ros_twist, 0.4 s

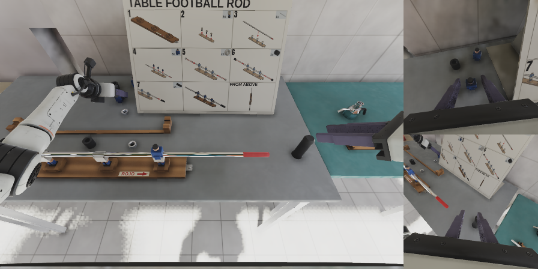R 433 -332 988, 58 40 -71, 57 -82 0, 38. L 771 377 843, 70 -5 -71, -6 -100 1, 62. Base. Head 0 52. Camera 145 0 1351, 62 0 -79, 0 -100 0

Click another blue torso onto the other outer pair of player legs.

right_twist: {linear: {x: 0.000, y: 0.000, z: 0.000}, angular: {x: 0.00, y: 0.00, z: 0.00}}
right_gripper: {position: 0.038}
left_twist: {linear: {x: 0.008, y: -0.002, z: -0.012}, angular: {x: 0.00, y: 0.00, z: 0.00}}
left_gripper: {position: 0.062}
cmd_vel: {linear: {x: 0.000, y: 0.000}, angular: {z: 0.000}}
head: {pan: 0.00, tilt: 0.00}
